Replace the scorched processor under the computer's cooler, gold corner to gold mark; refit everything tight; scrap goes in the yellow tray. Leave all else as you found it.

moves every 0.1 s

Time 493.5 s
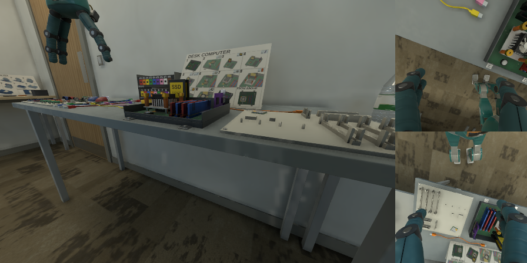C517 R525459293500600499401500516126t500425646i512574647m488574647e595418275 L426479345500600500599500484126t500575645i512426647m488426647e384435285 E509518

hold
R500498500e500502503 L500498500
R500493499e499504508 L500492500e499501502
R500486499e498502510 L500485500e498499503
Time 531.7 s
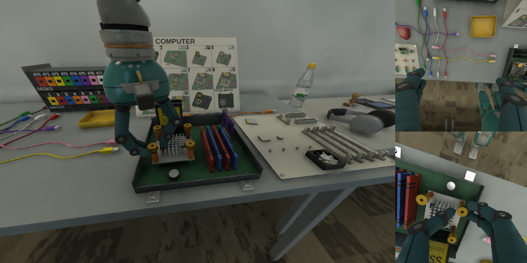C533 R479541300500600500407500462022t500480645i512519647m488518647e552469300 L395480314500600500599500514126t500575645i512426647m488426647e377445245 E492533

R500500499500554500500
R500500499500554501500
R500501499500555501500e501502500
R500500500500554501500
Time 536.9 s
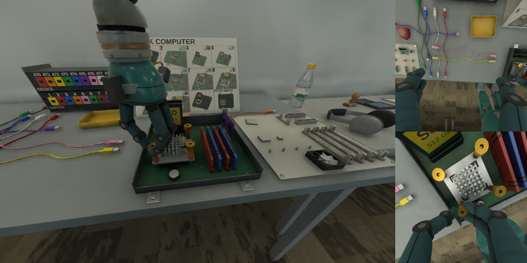C533 R478541300500600500596500472008t500486645i512512646m488511647e551467300 L395480314500600500599500514126t500575645i512426647m488426647e377445245 E492533

R500499500500491500500t500499500i500501500m500501500
R500500500500520500500t500498500i500502500m500502500
R500500501500541500500t500497500i500503500m500503500e500498500
R500500501500551501500t500497500i500504500m500503500
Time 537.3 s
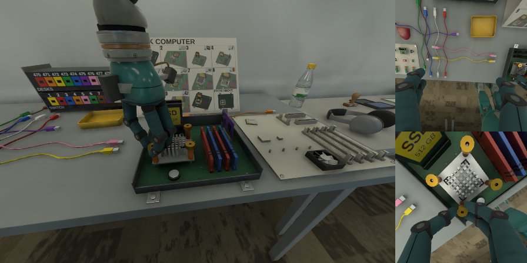C533 R478541300500600500581500441015t500483645i512515647m488515647e551467300 L395480314500600500599500514126t500575645i512426647m488426647e377445245 E492533

R501500501501553501500t500497499
R501500500500553500500t500500499m500501499
R501500500500553500500t500500499m500502500e500499500
R501500500500553500500t500499501i500501500m500502500
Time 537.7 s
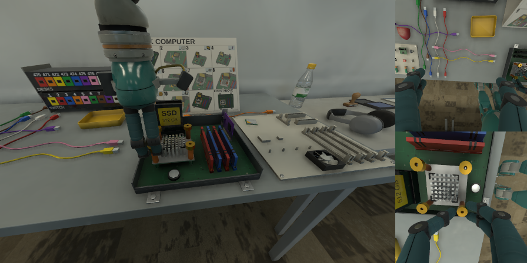C533 R478541300500600500515500401018t500482644i512517647m488517647e551468300 L395480314500600500599500514126t500575645i512426647m488426647e377445245 E492533

R501500500500553501500t500499501
R501500500500553501500
R501500500500553500500e500499500
R501500499500553500500
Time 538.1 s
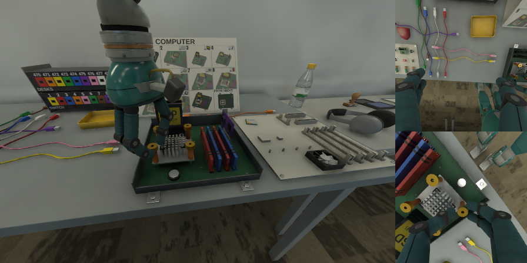C533 R479541300500600500441500420020t500481645i512518647m488518647e552468300 L395480314500600500599500514126t500575645i512426647m488426647e377445245 E492533

R500500499500553501500
R500500499500553501500
R501500499500553500500e500500500
R501500499500553500500
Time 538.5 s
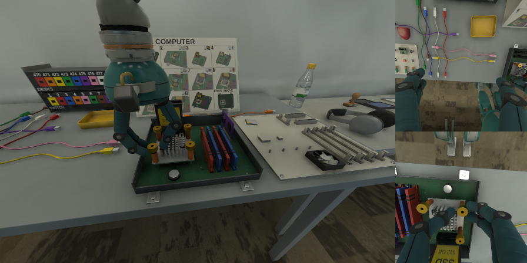C533 R479541300500600500403500475020t500481645i512518647m488518647e552469300 L395480314500600500599500514126t500575645i512426647m488426647e377445245 E492533

R500500499500553501500
R500500499500553501500
R500500499500553501500e499500500
R499500499500552500500
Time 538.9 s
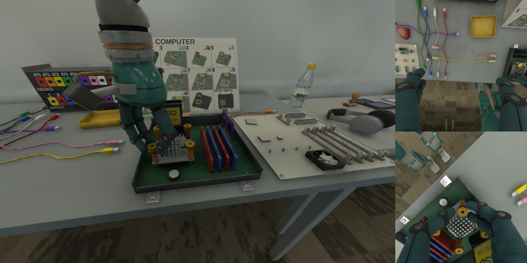C533 R479541299500600500419500559020t500481645i512518647m488518647e552470300 L395480314500600500599500514126t500575645i512426647m488426647e377445245 E492533

R499500499500553500500
R499500500500553501500
R499500500500553501500e500502500
R499500500500553500500
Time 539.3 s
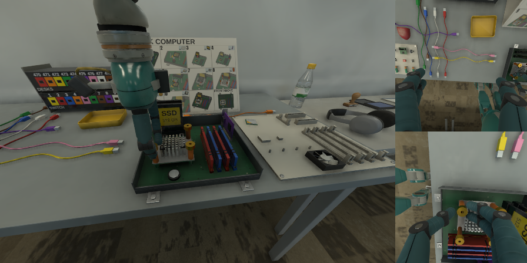C533 R478541299500600500484500599020t500481645i512518647m488518647e552471300 L395480314500600500599500514126t500575645i512426647m488426647e377445245 E492533

R499500500500549500500t500504500i500496500m500495500
R500500500500531500500t500505500i500495500m500494500
R500500500500512501500t500505500i500495500m500494500
Rt500505500i500495500m500494500
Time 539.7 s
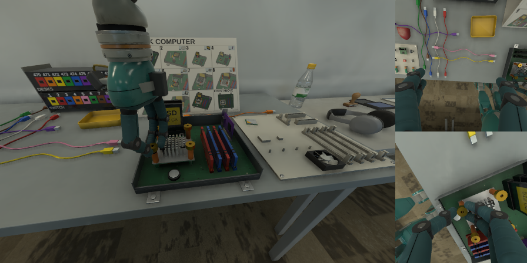C533 R478541299500600500522500598012t500485646i512514647m488514647e552472299 L395480314500600500599500514126t500575645i512426647m488426647e377445245 E492533

R500500500500500500500t500499500i500494500m500499500
Rt500504498i500497498m500496498
Rt500511495i500493496m500492496
Rt500514494i500492496m500490496
hold
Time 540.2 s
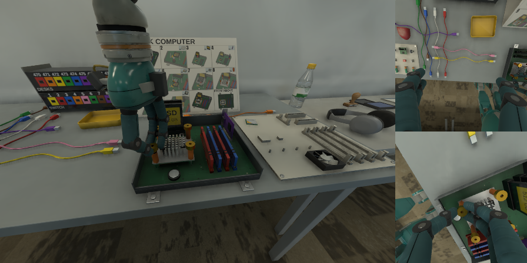C533 R478541299500600500522500598009t500486645i512512646m488512646e552472299 L395480314500600500599500514126t500575645i512426647m488426647e377445245 E492533

R500499500500497500500i500491497
R500499500500478500500
R501499500500458500500e500494501
R501499500500449500500t500513495i500490496m500490496
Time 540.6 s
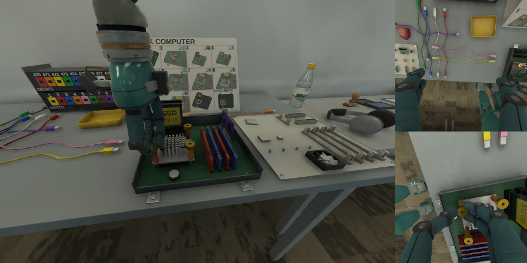C533 R478541299500600500500500600009t500486645i512512646m488512647e552471300 L395480314500600500599500514126t500575645i512426647m488426647e377445245 E492533

R501499500500448499500t500513494
R501499501500447499500t500513494
R501499501500447500500i500489496m500489496
R501499501500447500500t500514494e501495500
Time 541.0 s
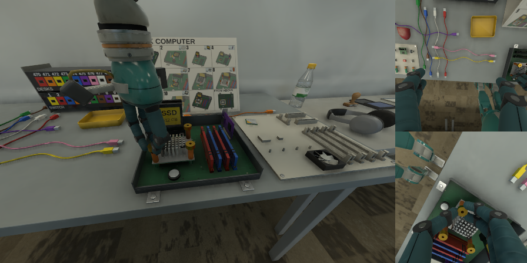C533 R479541299500600500424500565008t500487645i512512646m488512647e552470300 L395480314500600500599500514126t500575645i512426647m488426647e377445245 E492533

R500499501500447499500i500489495m500489495
R500499501500447499500i500488495m500488495
R500499501500447500500
R500498501500447500500t500515493e500496501
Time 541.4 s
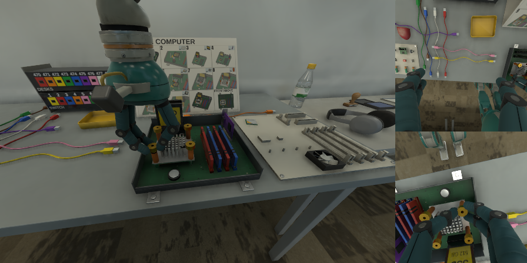C533 R479541300500600500400500492008t500487645i512512646m488511646e552469300 L395480314500600500599500514126t500575645i512426647m488426647e377445245 E492533

R500498501500447499500
R500498501500447499500t500516493i500488495m500488495
R499498501500447500500
R499498500500447500500e499496499
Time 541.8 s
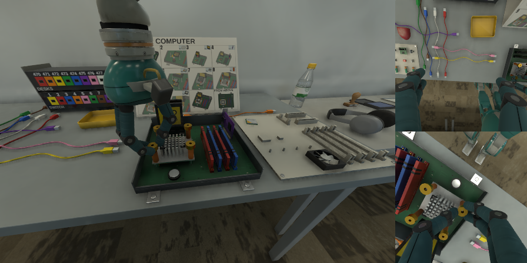C533 R479541300500600500428500431008t500487645i512512646m488511647e552468300 L395480314500600500599500514126t500575645i512426647m488426647e377445245 E492533

R499498500500447499500
R499498500500447499500
R499498500500447500500
R499498500500447500500e499496501
